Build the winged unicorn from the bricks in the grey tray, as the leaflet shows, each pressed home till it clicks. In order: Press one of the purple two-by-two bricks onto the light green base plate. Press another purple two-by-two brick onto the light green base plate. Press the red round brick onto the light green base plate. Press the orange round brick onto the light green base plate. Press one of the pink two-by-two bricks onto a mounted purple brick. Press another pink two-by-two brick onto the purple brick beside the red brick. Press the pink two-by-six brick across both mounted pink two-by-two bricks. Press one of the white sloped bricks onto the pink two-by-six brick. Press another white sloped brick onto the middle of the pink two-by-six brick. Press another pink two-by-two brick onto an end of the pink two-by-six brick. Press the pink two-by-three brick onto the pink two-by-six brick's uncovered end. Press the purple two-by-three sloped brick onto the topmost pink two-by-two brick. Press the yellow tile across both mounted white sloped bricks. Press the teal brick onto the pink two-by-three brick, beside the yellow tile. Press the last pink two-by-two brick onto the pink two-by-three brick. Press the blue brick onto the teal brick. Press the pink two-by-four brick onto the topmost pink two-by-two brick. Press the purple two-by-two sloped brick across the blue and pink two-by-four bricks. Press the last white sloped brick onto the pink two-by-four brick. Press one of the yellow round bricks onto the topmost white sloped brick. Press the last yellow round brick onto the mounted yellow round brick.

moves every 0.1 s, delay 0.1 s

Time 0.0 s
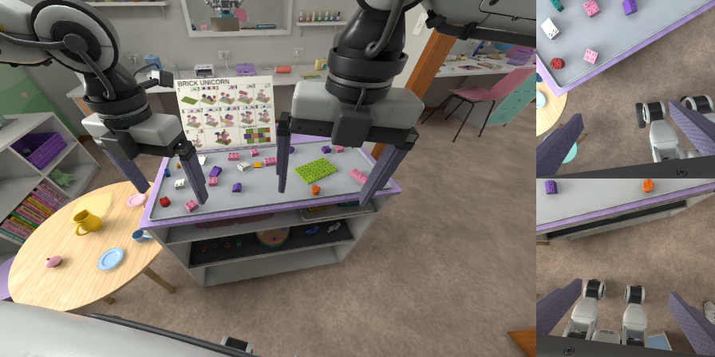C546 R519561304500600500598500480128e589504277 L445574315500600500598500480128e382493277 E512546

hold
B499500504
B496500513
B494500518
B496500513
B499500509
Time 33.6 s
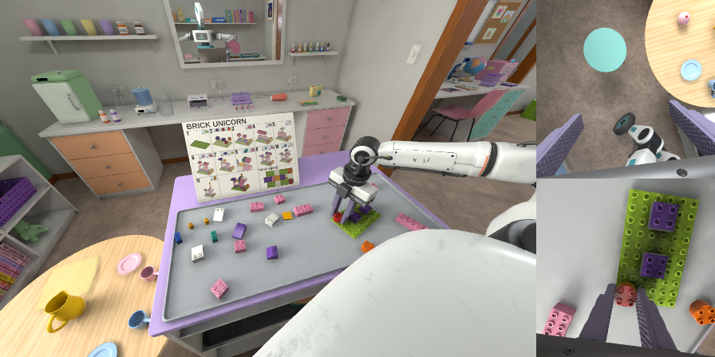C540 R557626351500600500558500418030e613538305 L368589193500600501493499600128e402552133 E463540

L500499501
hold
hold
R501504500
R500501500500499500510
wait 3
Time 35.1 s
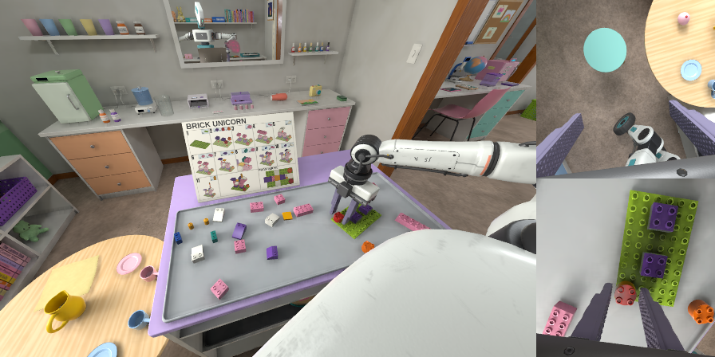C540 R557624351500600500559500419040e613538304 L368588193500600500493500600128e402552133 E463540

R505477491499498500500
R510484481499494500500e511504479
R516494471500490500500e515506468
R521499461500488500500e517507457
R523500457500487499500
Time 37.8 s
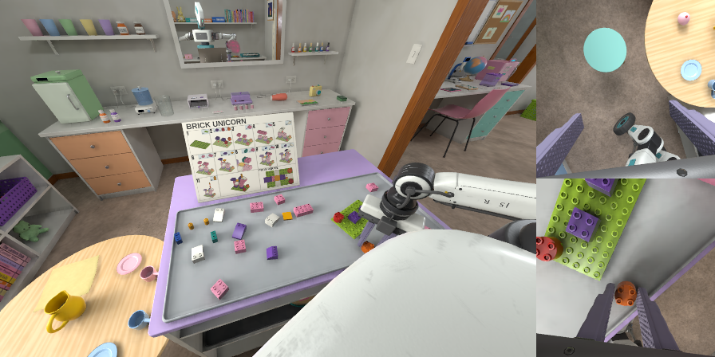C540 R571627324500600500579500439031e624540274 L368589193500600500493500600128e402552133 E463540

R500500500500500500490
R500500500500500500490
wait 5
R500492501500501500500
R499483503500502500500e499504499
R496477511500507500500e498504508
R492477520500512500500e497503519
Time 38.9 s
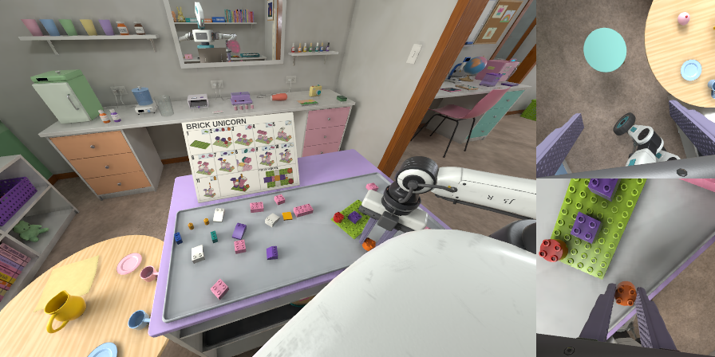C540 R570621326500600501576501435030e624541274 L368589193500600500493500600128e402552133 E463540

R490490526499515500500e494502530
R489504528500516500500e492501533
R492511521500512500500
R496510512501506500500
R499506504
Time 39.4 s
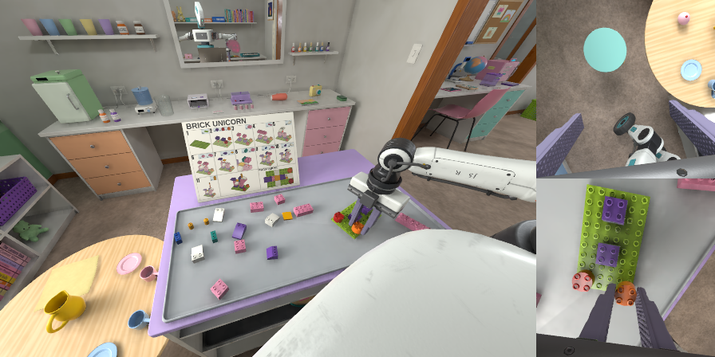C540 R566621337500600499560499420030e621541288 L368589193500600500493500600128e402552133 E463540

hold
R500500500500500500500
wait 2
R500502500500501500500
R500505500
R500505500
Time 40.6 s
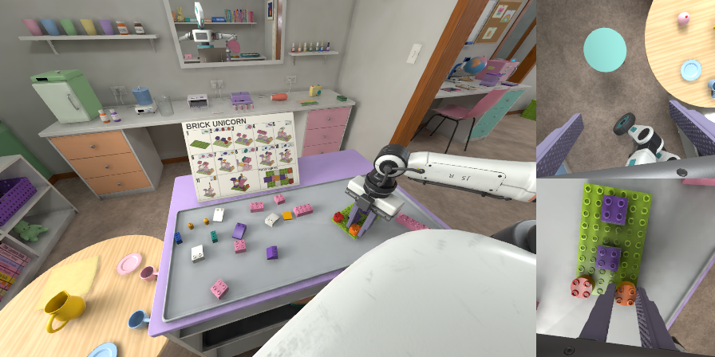C540 R566624338500600500559500419030e620541289 L368589193500600500493500600128e402552133 E463540

R501508499
R501509499
R501507499
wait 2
R501504499
R500501500499500500510
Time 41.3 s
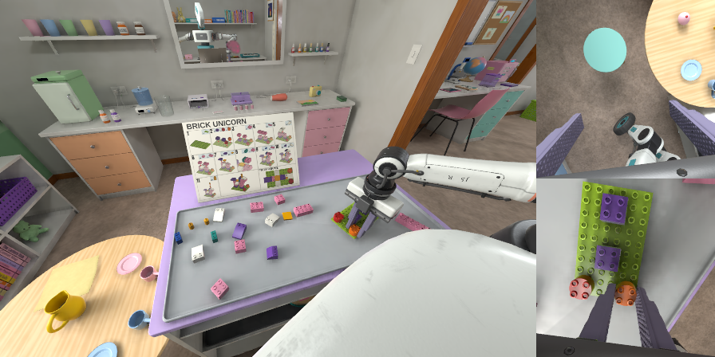C540 R566625338500600501559500419030e620540289 L368589193500600501493500600128e402552133 E463540

hold
hold
hold
hold
hold
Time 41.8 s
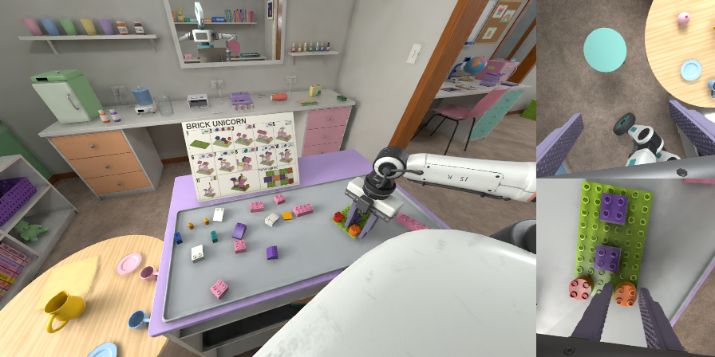C540 R566626338500600500559500419040e620540289 L368588193500600500493500600128e402552133 E463540

R500490500
R500481501500500500505
R503475505500501500500e502503495
R508474511500502500500e500505498
R517481523500505500500e500503501
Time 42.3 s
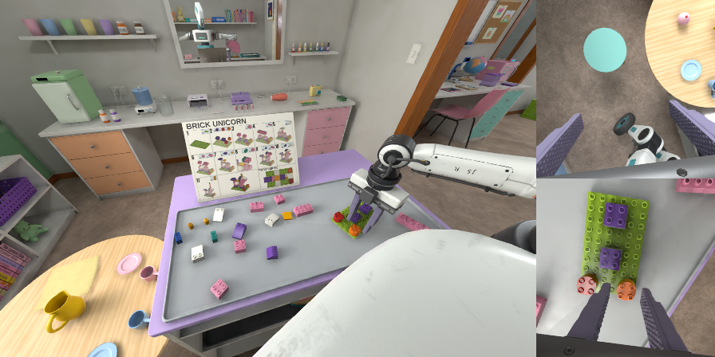C540 R567617339500600500558500418045e621541288 L368589193500600500493500600128e402552133 E463540

R525491535500507500500e497500509
R531497544500508500500e494499516
R534498549500510500500e492497521
R537499552501511499500e490496524
R537501552501510499500
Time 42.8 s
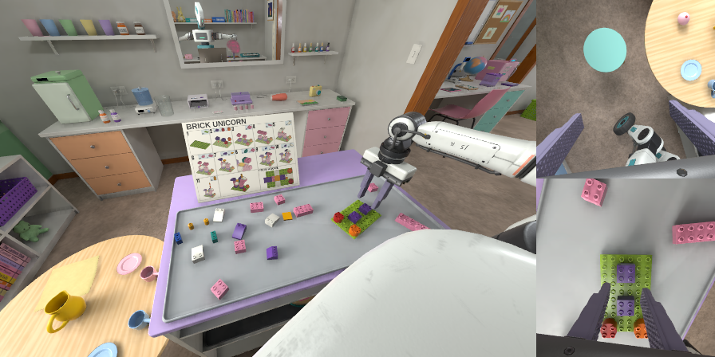C540 R582613361499600499545499411045e618541294 L368589193500600500493500600128e402552133 E463540

R537502552501510499500
R536504550501510499500
R531506544501508499500
R525507535501507499500
R516509522
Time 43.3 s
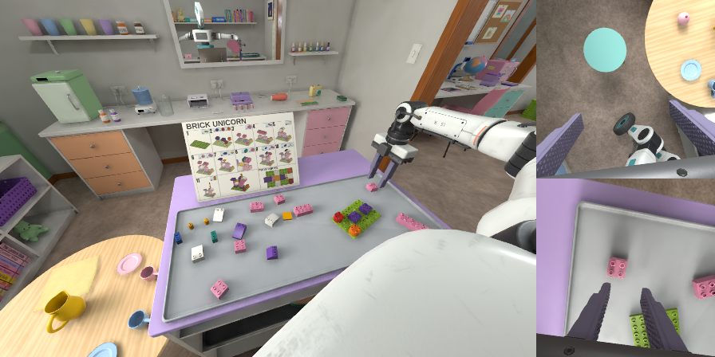C540 R600615386499600499529499404045e608538311 L368589193500600500493500600128e402552133 E463540

R508511511501502499500
R504508505
hold
hold
hold
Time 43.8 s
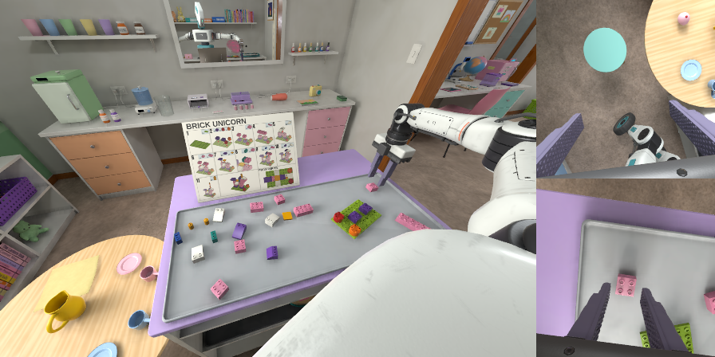C540 R604618391500600500526500403045e603537317 L368589193500600500493500600128e402552133 E463540

R500507500
R500514500
R500518499500501500500
R500519500
R500515500
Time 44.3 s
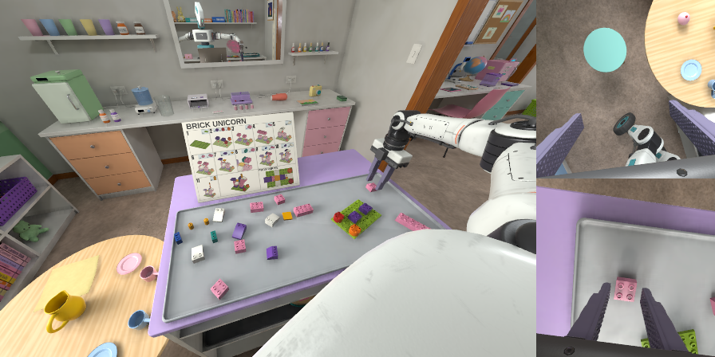C540 R604624391500600500525500403045e603538318 L368589193500600500493500600128e402552133 E463540

R500509500
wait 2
R500500500500500500460
R500500500500500500460
R500500500500500500460
hold
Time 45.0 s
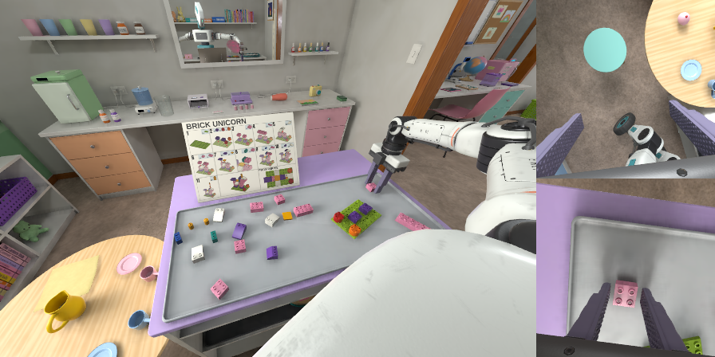C540 R604627391500600500525500403045e602539319 L368589193500600500493500600128e402552133 E463540

hold
R500500500500500500490
R500500500500500500490
R500500500500500500490
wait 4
R499489499500499500500
R496478495500498500500
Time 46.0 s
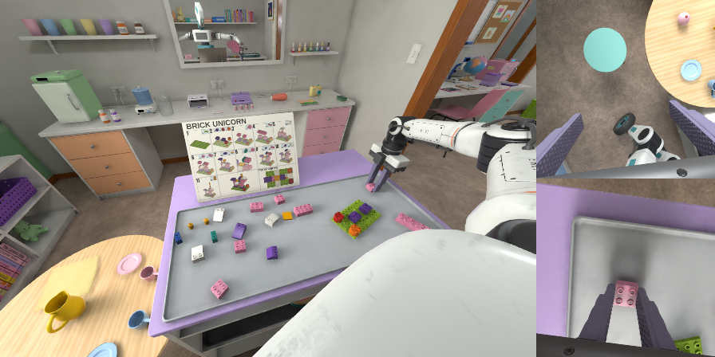C540 R604626391500600500525500403031e602538318 L368589193500600500493500600128e402552133 E463540

R489471484500495500500
R482470472500490500500
R474479458500486500500e525506464
R468491449499483500500e523509464
R468501450498483500500e517508469
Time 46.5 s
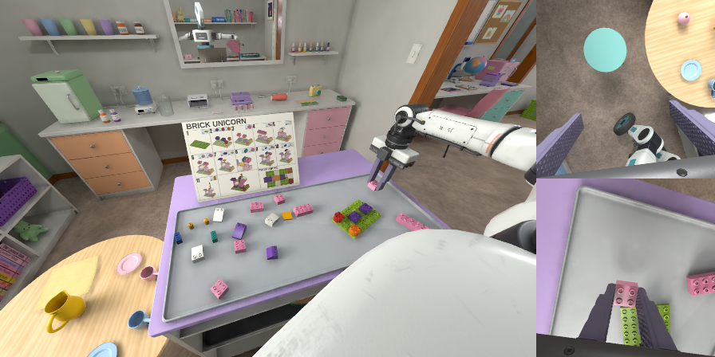C540 R592613374501600501545501410031e615540301 L368589193500600500493500600128e402552133 E463540

R473505458498485501500
R482509472499491501500
R491510485499495501500
R496507494
hold
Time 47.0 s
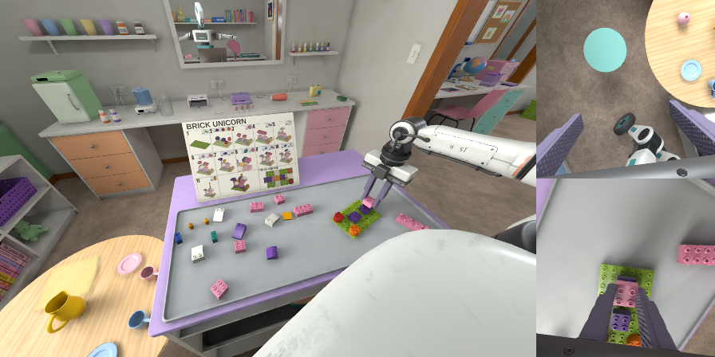C540 R584617360500600500558500419031e618541294 L368589193500600500493500600128e402552133 E463540

hold
R500501500
hold
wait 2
R500502500
R500504501
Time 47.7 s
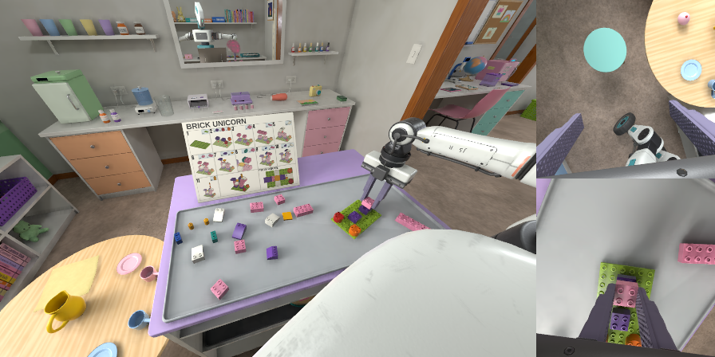C540 R584617360500600500558500419031e618541294 L368589193500600500493500600128e402552133 E463540

R500505500
R500505500
R500504500
R500504500
R501505500
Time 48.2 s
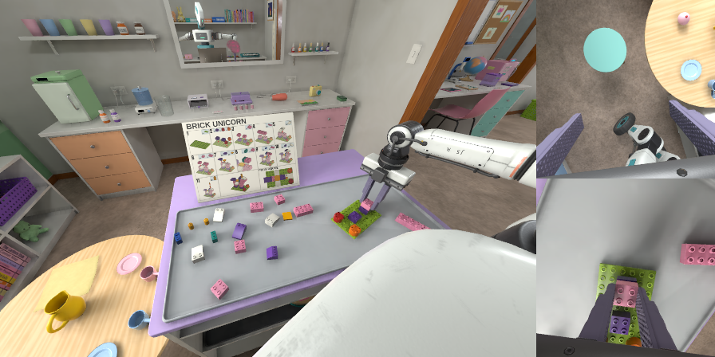C540 R584620360500600500558500419031e618541294 L368589193500600500493500600128e402552133 E463540

R501506499
R502508499
R502509499
hold
hold
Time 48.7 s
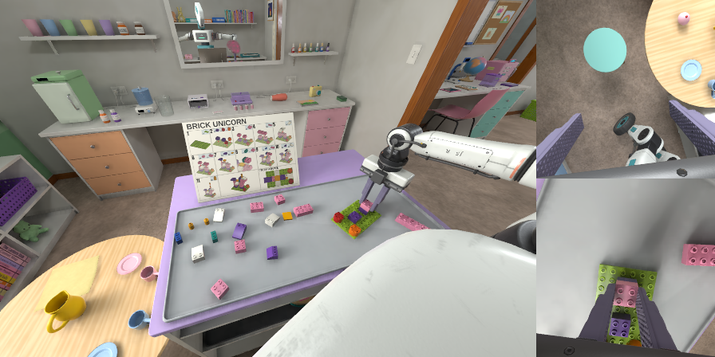C540 R584621361499600500558501419031e618540295 L368589193500600501493500600128e402552133 E463540

hold
R501504499
R500501500499500499510
hold
R500500500500500500500
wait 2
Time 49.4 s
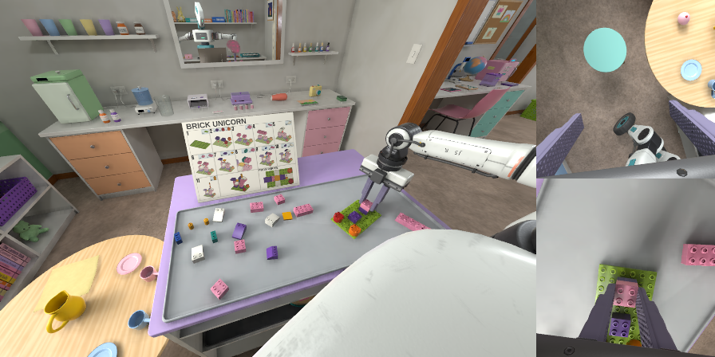C540 R584621360500600500558500419041e618540295 L368589193500600500493500600128e402552133 E463540

hold
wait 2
R500491500
R499481500500501500505
R494475501500504500500
R487475502500508500500
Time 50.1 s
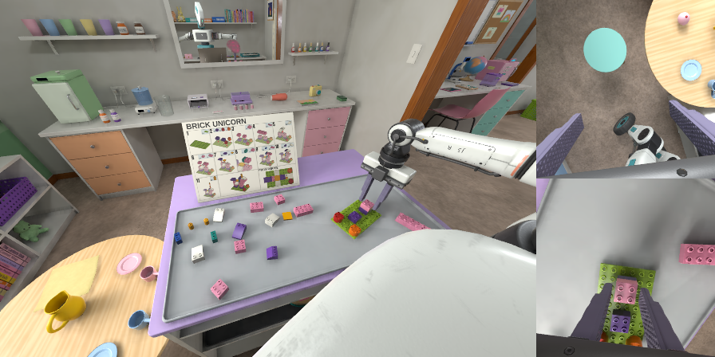C540 R584616361500600500557500418041e618540295 L368589193500600500493500600128e402552133 E463540

R474483504500516500500e493502514
R463492507500524500500
R454497508500530500500
R450500508500533500500
R449501509500534500500
